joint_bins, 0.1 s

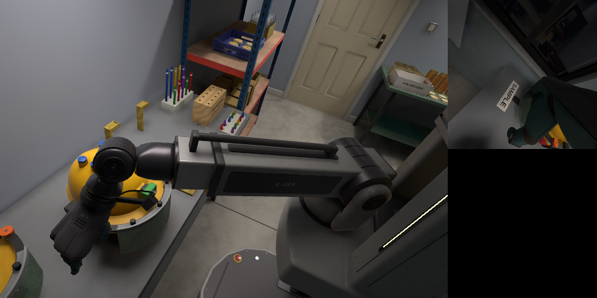R joints -33 94 48 22 -71 -62, 508 377 237, 15 -11 -98, 2 99 -11, 39, tips 15 8 122, 15 87 123, 7 36 87, -9 31 78, -18 32 70. Torso joints 689. Base. Camera 244 534 782, 18 -74 -65, -91 -38 18

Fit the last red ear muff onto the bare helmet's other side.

125 129 126 124 130 146 106 128 128 128 128 128 128 128 128 128 128 128 128 128 128 128 128 128 128 128
